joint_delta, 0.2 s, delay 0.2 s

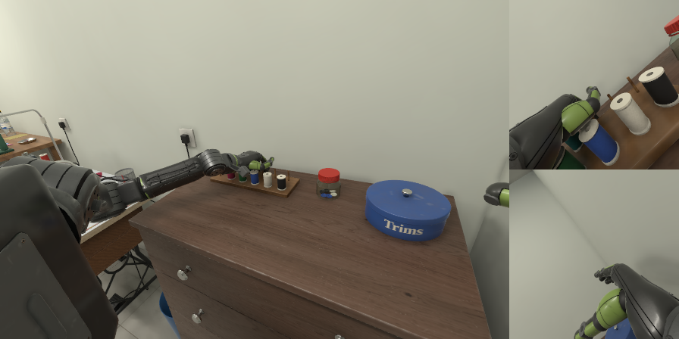R joints 37 5 -4 114 -110 54 -135, 494 -23 325, -2 100 4, 91 0 42, 96, tips 15 -12 123, 21 106 124, 4 106 125, -13 107 122, -28 104 102. L joints -26 56 32 102 24 -39 41, 439 627 7, 42 25 -87, -74 -46 -49, 0, tips 54 -91 68, 21 -66 125, 4 -65 125, -13 -59 122, -27 -73 112. Torso joints 399. Camera 248 -112 403, 20 88 -44, 96 -26 -9

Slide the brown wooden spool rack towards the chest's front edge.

L410440585629508423491500t500500500i501502500m500501500r500501499l502499500
